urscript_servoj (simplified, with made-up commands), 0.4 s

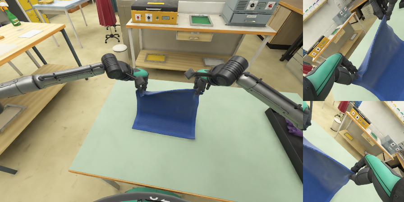R joints 52 43 -54 112 34 -76 48, 528 -123 995, 8 1 -100, 99 14 8, 0, tips 16 37 125, 21 50 126, 7 51 127, -12 47 122, -28 49 109. L joints 71 53 -81 106 54 -48 33, 532 122 967, 8 -5 -100, -87 48 -9, 1, tips 12 -36 125, 21 -51 126, 4 -53 127, -12 -47 122, -28 -49 109. Torso joints 328. Base. Head 9 46. Camera 101 12 1382, 65 10 -75, 15 -99 -1
right: servoj([0.9001, 0.7554, -0.9443, 1.9475, 0.5908, -1.3206, 0.8312])
right: rq_move(255)
right: set_thumb([0.016, 0.037, 0.125])
right: set_index([0.021, 0.050, 0.126])
right: set_middle([0.007, 0.051, 0.127])
right: set_ring([-0.012, 0.047, 0.122])
right: set_little([-0.028, 0.049, 0.109])
left: servoj([1.2476, 0.9248, -1.4131, 1.8537, 0.9415, -0.8371, 0.5769])
left: rq_move(253)
left: set_thumb([0.012, -0.036, 0.125])
left: set_index([0.021, -0.051, 0.126])
left: set_middle([0.004, -0.053, 0.127])
left: set_ring([-0.012, -0.047, 0.122])
left: set_little([-0.028, -0.049, 0.109])
set_torso([0.328])
set_base([0.000, 0.000, 0.0000])
set_head([0.1504, 0.8005])

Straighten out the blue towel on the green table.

right: servoj([0.8487, 0.8136, -0.9371, 2.0738, 0.5698, -1.3531, 0.8880])
right: set_thumb([0.021, 0.078, 0.102])
right: set_index([0.019, 0.027, 0.114])
right: set_middle([0.005, 0.038, 0.119])
right: set_ring([-0.012, 0.048, 0.122])
left: servoj([1.2215, 0.9817, -1.4085, 1.9594, 0.8904, -0.8558, 0.6374])
left: rq_move(255)
left: set_thumb([0.021, -0.078, 0.101])
left: set_index([0.019, -0.027, 0.114])
left: set_middle([0.005, -0.039, 0.119])
